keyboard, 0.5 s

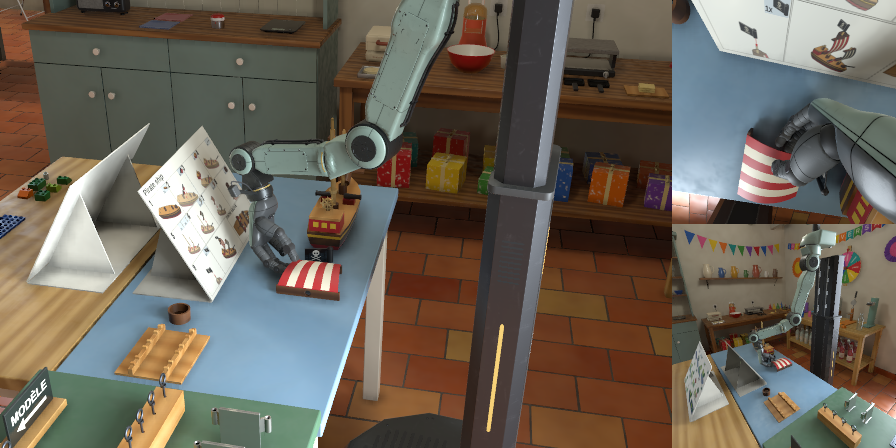R -100 915 1603, 69 50 -52, -40 87 30, 22, tips 19 36 148, 30 77 150, 8 77 150, -13 48 80. Base. Camera 963, 1 45 89, 100 -1 0

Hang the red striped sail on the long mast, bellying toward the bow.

> d9 f1 s7
